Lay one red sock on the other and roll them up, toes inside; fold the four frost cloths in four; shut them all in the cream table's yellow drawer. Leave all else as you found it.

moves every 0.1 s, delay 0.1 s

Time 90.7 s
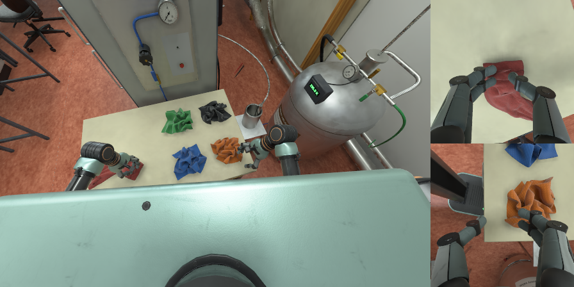C566 R533666299458590493468493594054t500464645i512535647m488536647e566625226 L397679290500600500454500411019t500518645i512483646m488483646e390607211 E496566

L507508496500499500500t500491497i500507498m500507498
L504509498t500486494i500512496m500512496
L502510499500499500500t500501501i500499501m500499501
L500511499t500497500i500503500m500502500
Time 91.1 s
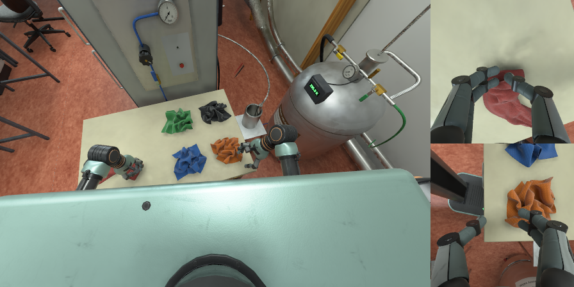C566 R532666299458590493468493594054t500464645i512535647m488536647e566625226 L400682288500600500456500410002t500509642i512490644m488490644e395610210 E496566

L500509500t500509505i500494503m500494503
L499506500
L500503500
hold
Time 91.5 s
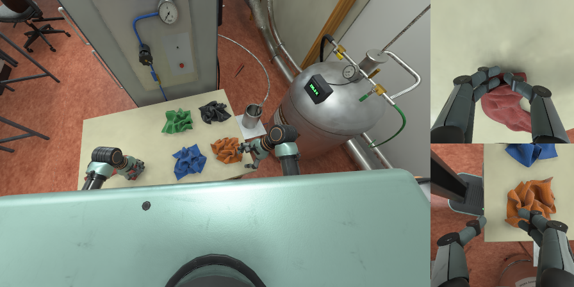C566 R532666299458590493468493594054t500464645i512535647m488536647e566625226 L399686288500600500456500410008t500513645i512488646m488488646e397612211 E496566

hold
hold
L496499501
L492499503
L488499505
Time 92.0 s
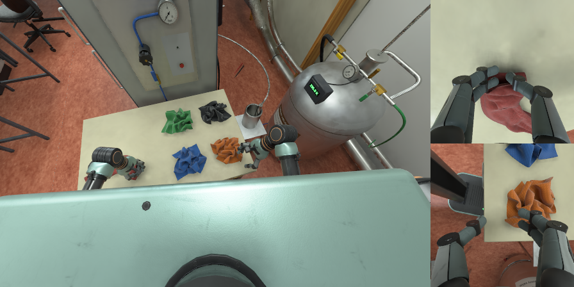C566 R532666299458590493468493594054t500464645i512535647m488536647e566625226 L399687289500600500456500410011t500515646i512486646m488487646e397612211 E496566

L487499506
L485499507
L486498507
L485497507
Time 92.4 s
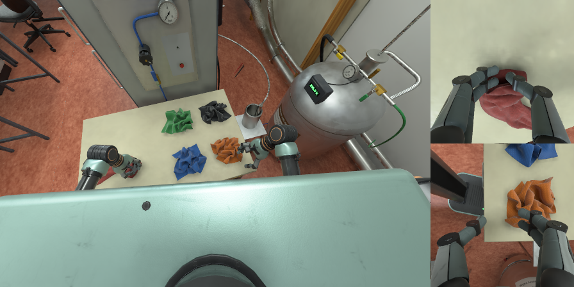C566 R532666299458590493468493594054t500464645i512535647m488536647e566625226 L394687291500600500456500410011t500515646i512486646m488486646e394611214 E496566

L486497506
L485497506
L485497507
L484498507
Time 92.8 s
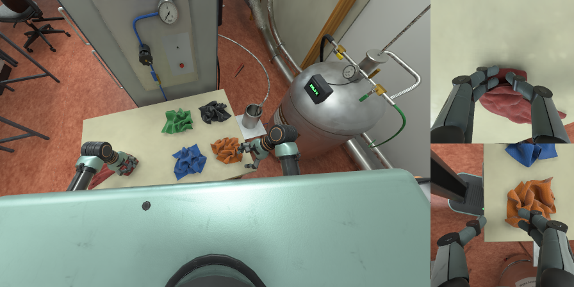C566 R532666299458590493468493594054t500464645i512535647m488536647e566625226 L387686294500600500456500410011t500515646i512486646m488486646e391609217 E496566

L484499508
L486499506
L488498505
L491495503
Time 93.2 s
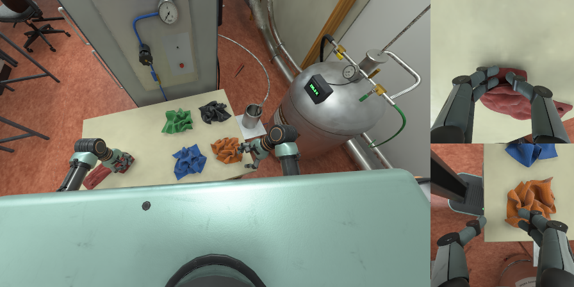C566 R533666299458590493468493594054t500464645i512535647m488536647e566625226 L381686298500600500456500410011t500515646i512486646m488486646e388608221 E496566

L493490503
L496484502
L497481501
L499482500
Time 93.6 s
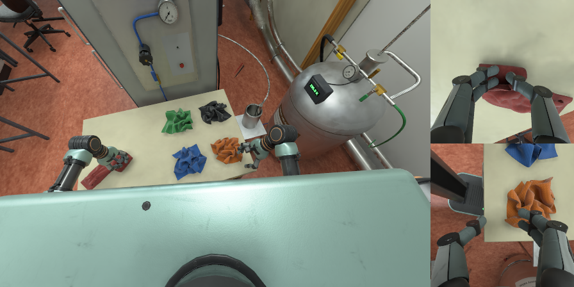C566 R533666299458590493468493594054t500464645i512535647m488536647e566625226 L377682299500600500456500410011t500515646i512486646m488486646e385606222 E496566

L500486499
L500492499
hold
hold
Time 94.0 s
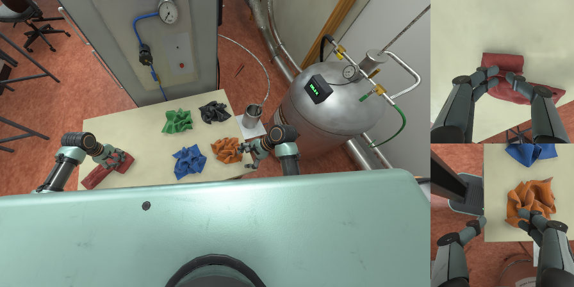C566 R533666299458590493468493594054t500464645i512535647m488536647e566625226 L377677299500600500456500410011t500515646i512486646m488486646e382602222 E496566

hold
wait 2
L501498500500505500500t500509500i500491500m500491500
L500498500500509500500t500515500i500485500m500485500
L499498500500514500500
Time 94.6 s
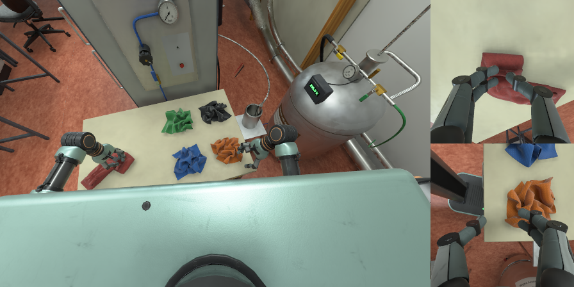C566 R533666299458590493468493594054t500464645i512535647m488536647e566625226 L377677299500600500454500411015t500517646i512485646m488485646e382603222 E496566

L498499500500517500500t500508500
L498499501501519500500
L499499501501519500500
L499498500500518500500
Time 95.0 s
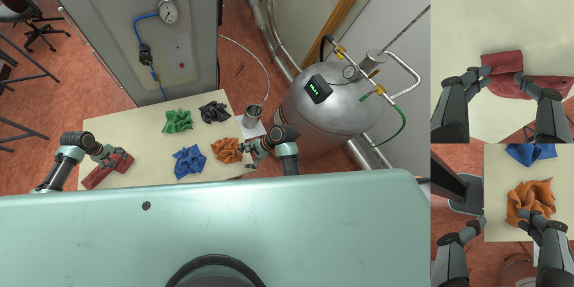C566 R533666299458590493468493594054t500464645i512535647m488536647e566625226 L376677300500600500436500424041t500530646i512472646m488472646e382602222 E496566

L498498500500519500500
L498498501500519500500
L498499501500519501500
L499499501500518501500
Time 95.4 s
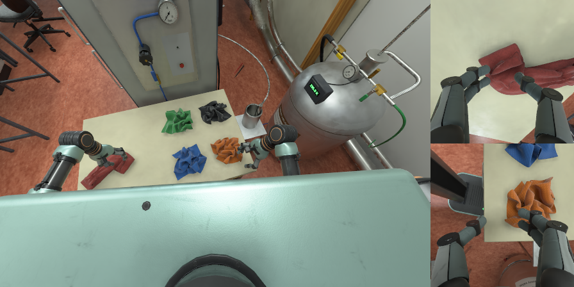C566 R533666299458590493468493594054t500464645i512535647m488536647e566625226 L375677301501600500417501444041t500530646i512471646m488471646e381602223 E496566

L499499500500518500500
L499498500500518500500
L498498500500519500500
L498498501500519500500
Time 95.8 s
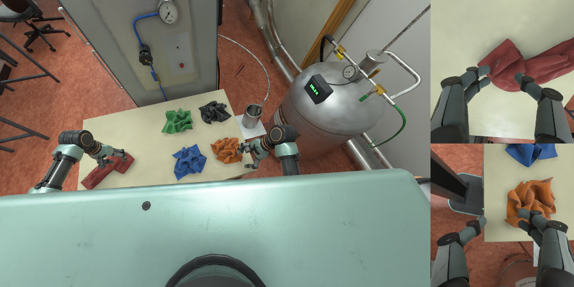C566 R533666299458590493468493594054t500464645i512535647m488536647e566625226 L374677301500600500406500467041t500530646i512471646m488471646e382602223 E496566

L498499501500518500500
L498499501500518500500
L499499500500518500500
L499498500500519500500
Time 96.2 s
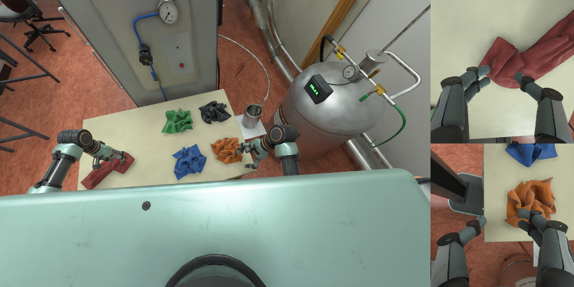C566 R533666299458590493468493594054t500464645i512535647m488536647e566625226 L373677302500600500400500493041t500530646i512471646m488471646e382602224 E496566

L498498501500519500500
L498498501501518500500
L499499501501518500500
L499499500500519501500
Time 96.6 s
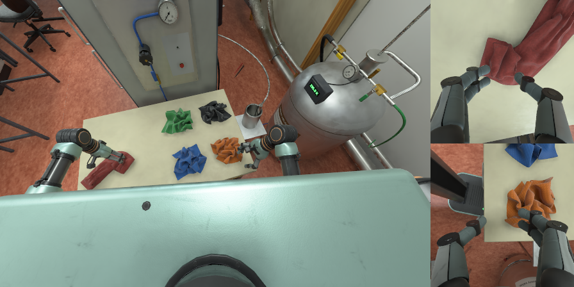C566 R533666299458590493468493594054t500464645i512535647m488536647e566625226 L372676302501600500402501519041t500530646i512471646m488471646e381602225 E496566

L498499500500518501500
L499499500500514500500
L499498500500510500500
hold
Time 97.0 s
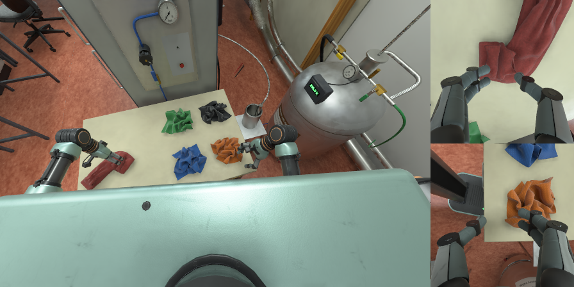C566 R533666299458590493468493594054t500464645i512535647m488536647e566625226 L371677303500600500410500543041t500530646i512471646m488471646e381602225 E496566

hold
L501499499500500500500
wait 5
L502498499
hold
hold
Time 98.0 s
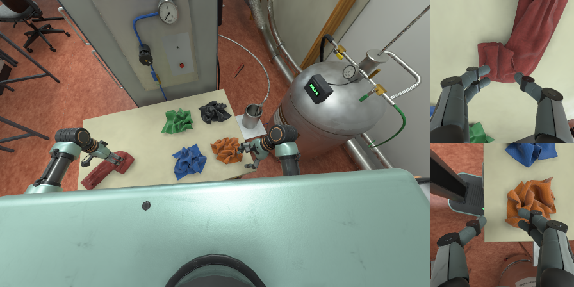C566 R533666299458590493468493594054t500464645i512535647m488536647e566625226 L371676303500600500412500547041t500530646i512471646m488471646e381602225 E496566

hold
L501499498500496500500t500508499i500491500m500491500
L502499498500491500500t500514499i500486500m500486500
L502499497500486500500t500513500
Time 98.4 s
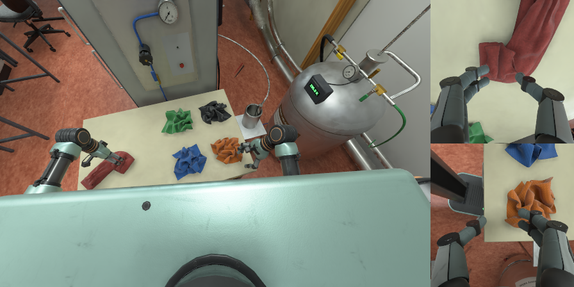C566 R533666299458590493468493594054t500464645i512535647m488536647e566625226 L372676303500600500410500543049t500534645i512468646m488468646e381602225 E496566

L503500497500483500500
L503500496500482500500
L504500496500482500500t500501500
L503499497500482500500
